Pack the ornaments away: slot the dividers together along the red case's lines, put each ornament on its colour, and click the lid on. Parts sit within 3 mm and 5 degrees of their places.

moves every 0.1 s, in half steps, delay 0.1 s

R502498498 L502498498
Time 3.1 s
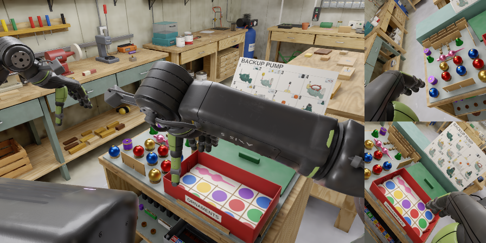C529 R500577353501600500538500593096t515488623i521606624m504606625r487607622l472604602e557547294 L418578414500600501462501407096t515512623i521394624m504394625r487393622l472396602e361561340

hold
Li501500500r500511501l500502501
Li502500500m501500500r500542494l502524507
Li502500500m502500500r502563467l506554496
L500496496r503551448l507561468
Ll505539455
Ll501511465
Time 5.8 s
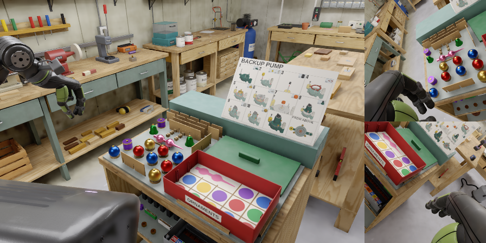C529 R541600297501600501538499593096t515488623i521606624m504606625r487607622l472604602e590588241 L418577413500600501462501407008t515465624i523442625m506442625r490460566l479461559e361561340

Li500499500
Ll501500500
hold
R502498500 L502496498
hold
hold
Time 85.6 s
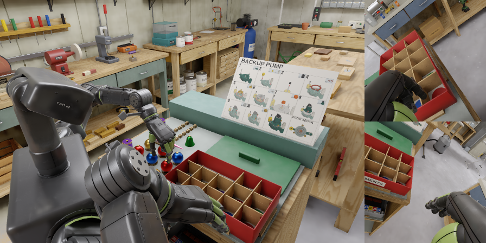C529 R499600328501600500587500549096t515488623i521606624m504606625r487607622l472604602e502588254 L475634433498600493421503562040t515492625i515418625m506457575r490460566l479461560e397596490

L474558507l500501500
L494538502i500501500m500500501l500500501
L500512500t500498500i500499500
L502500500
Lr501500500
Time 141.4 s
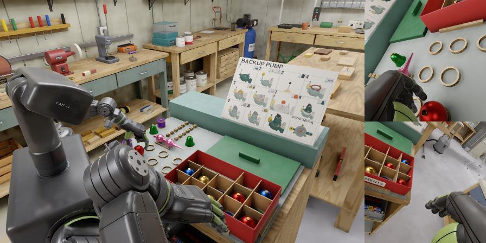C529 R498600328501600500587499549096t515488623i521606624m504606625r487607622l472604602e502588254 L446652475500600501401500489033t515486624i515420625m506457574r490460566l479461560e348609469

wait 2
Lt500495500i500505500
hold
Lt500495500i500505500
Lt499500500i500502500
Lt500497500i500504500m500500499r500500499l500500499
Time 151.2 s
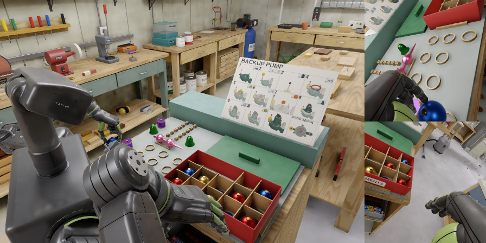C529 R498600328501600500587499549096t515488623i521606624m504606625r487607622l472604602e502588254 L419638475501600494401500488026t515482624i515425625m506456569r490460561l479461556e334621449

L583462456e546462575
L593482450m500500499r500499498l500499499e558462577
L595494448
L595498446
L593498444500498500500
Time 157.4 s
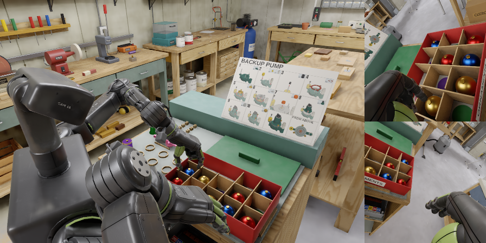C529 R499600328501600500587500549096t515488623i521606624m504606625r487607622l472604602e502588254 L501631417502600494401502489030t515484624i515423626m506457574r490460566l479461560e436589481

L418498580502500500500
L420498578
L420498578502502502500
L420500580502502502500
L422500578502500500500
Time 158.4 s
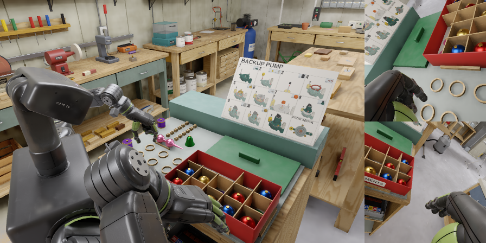C529 R499600328501600500587500549096t515488623i521606624m504606625r487607622l472604602e502588254 L458631461503600498401503489030t515484624i515423626m506457574r490460566l479461560e366604482

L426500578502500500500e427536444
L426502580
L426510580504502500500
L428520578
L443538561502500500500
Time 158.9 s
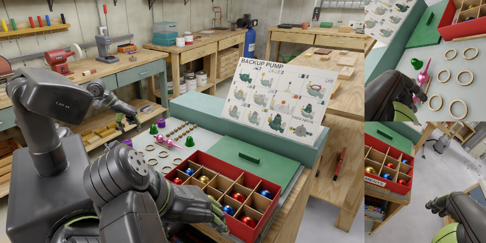C529 R498600328501600500587499549096t515488623i521606624m504606625r487607622l472604602e502588254 L437633483504600500401504489030t515484624i515423626m506457574r490460566l479461560e345612466

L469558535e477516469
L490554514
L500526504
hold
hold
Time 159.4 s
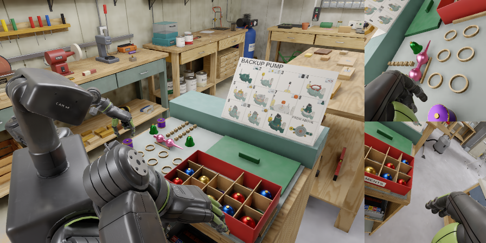C529 R498600328501600500587499549096t515488623i521606624m504606625r487607622l472604602e502588254 L430643489503600501401503489030t515484624i515423626m506457574r490460566l479461560e339615459

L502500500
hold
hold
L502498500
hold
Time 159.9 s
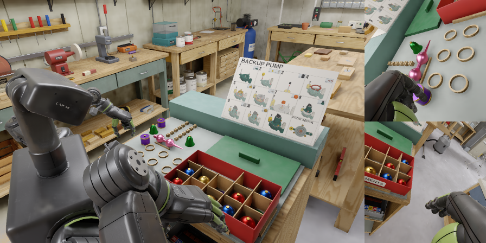C529 R498600328501600500587499549096t515488623i521606624m504606625r487607622l472604602e502588254 L430644489503600501401503489030t515484624i515423626m506457574r490460566l479461560e339615459

L504498502t500503500i500497500
L520500510
L542500519i500497500
L563500529
L575502538
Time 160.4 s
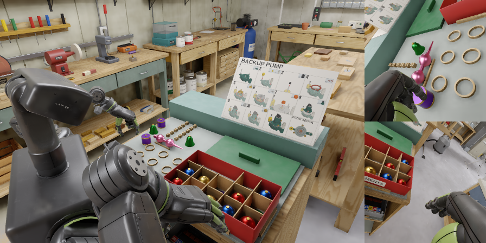C529 R498600328501600500587499549096t515488623i521606624m504606625r487607622l472604602e502588254 L436643492503600501401503489034t515487624i515420626m506457574r490460566l479461560e342613463

L573512538
L563524531
L538534519
L514536506
L500524500
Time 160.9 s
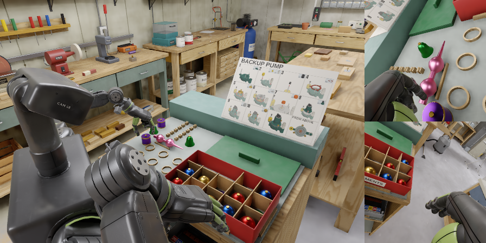C529 R499600329501600500587500549096t515488623i521606624m504606625r487607622l472604602e502588254 L451650500503600500401503489034t515487624i515419626m506457574r490460566l479461560e355608475

hold
hold
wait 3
L502500498
L504500498
L504500498
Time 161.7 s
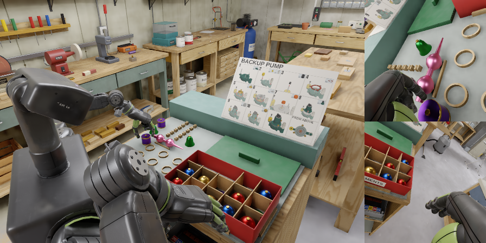C529 R499600328501600500587499549096t515488623i521606624m504606625r487607622l472604602e502588254 L451652500504600501401504489034t515487624i515419626m506457574r490460566l479461560e354608475

hold
hold
Lt500494500i500505500
hold
Li500505500
Lt500496500i500506500
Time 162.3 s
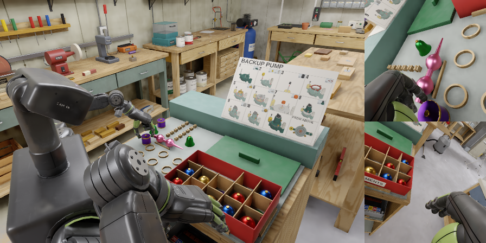C529 R499600328501600500587500549096t515488623i521606624m504606625r487607622l472604602e502588254 L451652500503600501401504489027t515482624i515423626m506457574r490460566l479461560e355608475

Lt500496500i500506500
Lt500499500i500502500
Lt500495499i501505499m500500498r500500498l500500499
Lt500493499i501507499m500500497r500500497l500500497
L502488500t500491499i501509499m500500497l501500497
L502460500m500500497r500500497
L504430498m500500497r500500497l501499497
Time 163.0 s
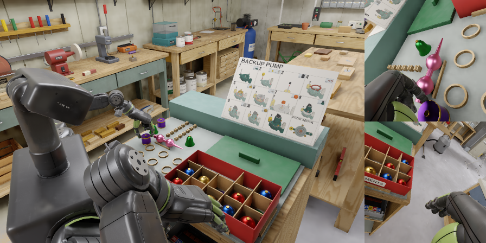C529 R499600328501600500587500549096t515488623i521606624m504606625r487607622l472604602e502588254 L451651500503600501401503489025t515481624i515426626m506456572r490460564l479461557e355608475

L510408492m500500497
L524408481t501492499m500500497r500500497l500500498
L549430459m500500497l500500498
L569458439
L582478430m500499498r499499499l500499499
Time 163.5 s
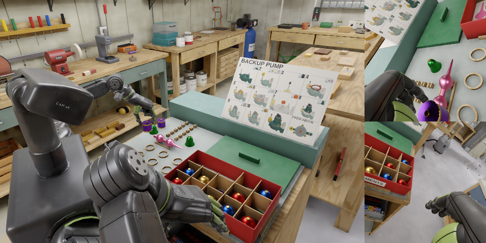C529 R498600328501600500587499549096t515488623i521606624m504606625r487607622l472604602e502588254 L456631495504600501401504489025t515481625i515426626m507456567r491460560l479461554e361606479

L584490428
L584498430e577472528
L584500430m500500499r500499499l500499499e582464524
L582498430500498500500e590466520
L580500430
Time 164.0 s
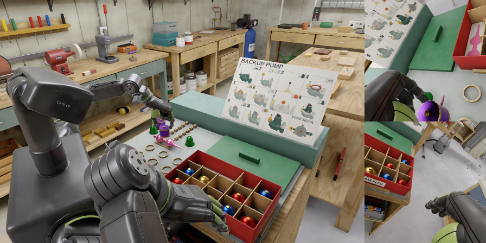C529 R499600328501600500587499549096t515488623i521606624m504606625r487607622l472604602e502588254 L479628476504600500401504489025t515481625i515426626m506455565r490459558l479459553e381599487

L582498430
L582500430
L582500430
L582500430e602474486
L582498430
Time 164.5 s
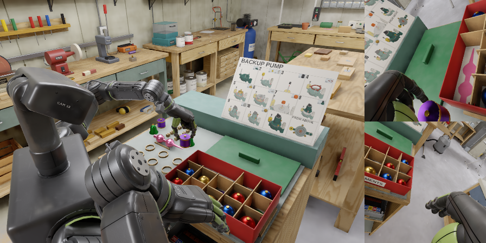C529 R499600328501600500587500549096t515488623i521606624m504606625r487607622l472604602e502588254 L501628457503600500401503488025t515481625i515426626m507456564r490459558l478459552e408593489

L582496430
L582498430
L582500430e597484456
L582498430
L582496430
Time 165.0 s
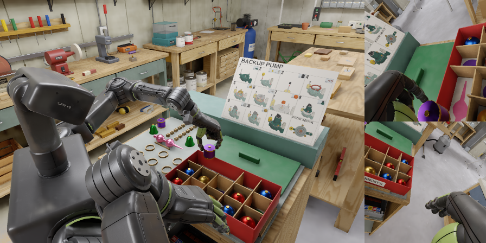C529 R499600328501600500587500549096t515488623i521606624m504606625r487607622l472604602e502588254 L524629437503600499401503489025t515481625i515426626m507456564r490459558l478459552e436587480

L582500430
L579502432e579496432
L579508432e574502428
L569526439e563512433
L543560463500500496500
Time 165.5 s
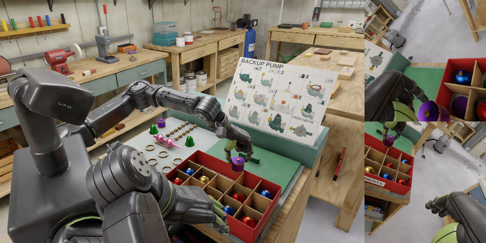C529 R499600328501600500587500549096t515488623i521606624m504606625r487607622l472604602e502588254 L547630418503600499401503489025t515481625i515426626m507456564r490459558l478459552e459586462

L518580486
L502578500
L498554502
L496526502
hold
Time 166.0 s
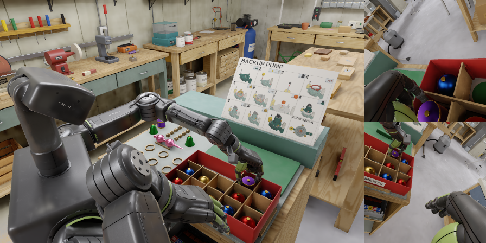C529 R499600328501600499587500549096t515488623i521606624m504606625r487607622l472604602e503587254 L553647413504600499401504489025t515481625i515426626m507456564r490459558l478459552e465595457

hold
hold
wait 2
L496496502
L494496504
hold
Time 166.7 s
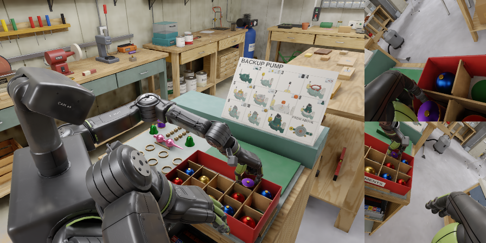C529 R499600328501600500587500549096t515488623i521606624m504606625r487607622l472604602e502587254 L553648413504600499401504489025t515481625i515426626m507456564r490459558l478459552e465596458

hold
hold
L498496498
L500496496500502500500
hold
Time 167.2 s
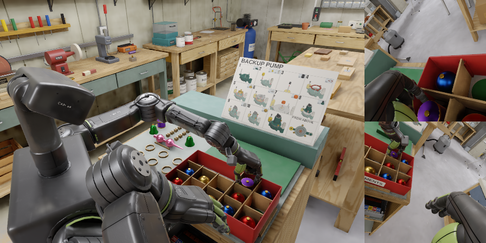C529 R499600328501600500587500549096t515488623i521606624m504606625r487607622l472604602e502588254 L553648413504600499401504489025t515481625i515426626m507456564r490459558l478459552e465596458

hold
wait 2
Lt501494499i500506499r500499500
Lt500498500i500502500
Lt500501500i500499500r500501500
Lt500503500i501497500r500501500
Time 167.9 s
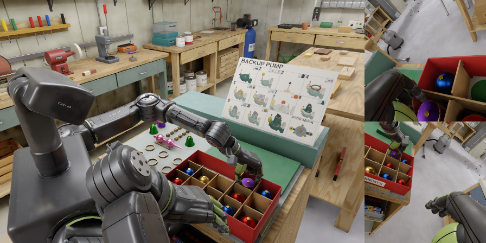C529 R499600328501600500587500549096t515488623i521606624m504606625r487607622l472604602e502588254 L553648412504600499401504490025t516481625i515426626m507456564r490458558l478459552e465596458

Lt500503500
Li500498500
L496492502t499500500m500501504r500500502l500501502
L496466502t500499500m500500506r500502503l500500503
L494440506m500501507r500501505l500501503e494462498
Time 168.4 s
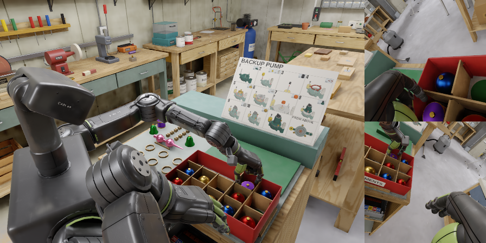C529 R499600328501600500587500549096t515488623i521606624m504606625r487607622l472604602e502588254 L553647412504600499401504489030t515484625i515423626m507456565r490459558l478459552e465596458

L477432530t500499500i500501500m500500506r500500504e478458518
L457438555r500500503l500500502
L444456579r500500502l500500502
L438478589m500500501r500500502
L434494591500500502500r500499502l501501503
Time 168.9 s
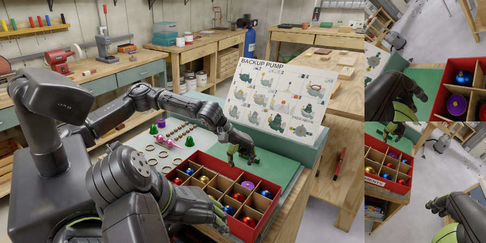C529 R499600328501600500587500549096t515488623i521606624m504606625r487607622l472604602e503587254 L546633423505600499401505489028t515483625i515424626m507456573r490460564l478460556e456588466

L434498589l500500501e421504558
L436498589l500500501e421504550
L436496591l500501501e419512546
L434498591l501501501e415514542
L436498591e417512534
